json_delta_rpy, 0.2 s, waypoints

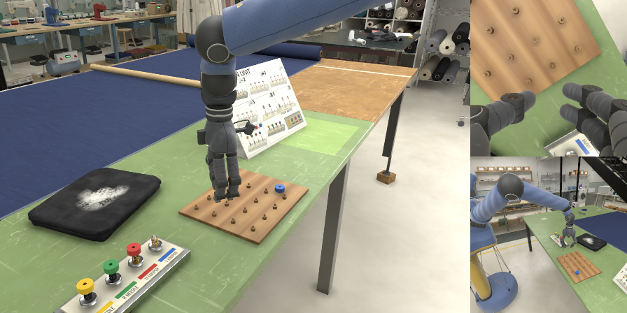R 666 -713 963, 0 1 -100, -65 76 1, 31, tips 0 -28 176, 15 26 178, -15 26 178. Base. Camera 358 16 1422, 31 -85 -43, -94 -35 0

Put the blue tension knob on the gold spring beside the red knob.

{"arm": {"position": {"x": -19.9, "y": -43.6, "z": -0.2}, "rotation": {"roll": -0.5, "pitch": 0.4, "yaw": 20.0}, "thumb": {"thumb_x": 0.0, "thumb_y": -0.1, "thumb_z": 0.0}, "index": {"index_x": 0.0, "index_y": -0.8, "index_z": -0.1}, "middle": {"middle_x": 0.0, "middle_y": -0.4, "middle_z": -0.1}}}
